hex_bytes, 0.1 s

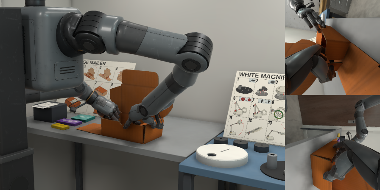R 1 424 1572, 17 64 74, -98 1 22, 70, tips 18 2 123, 30 115 120, 6 63 125, -13 40 67. L -121 459 1739, 38 78 50, -81 2 59, 0, tips 17 -38 107, 24 -52 108, 6 -45 62, -14 -43 57. Base. Camera 494, 0 19 98, 100 -1 0

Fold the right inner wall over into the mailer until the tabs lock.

80480B80482489C8144D2800800800800800800800800800800800800800800800800800800FFF800800800800800800800800800800800800800800800
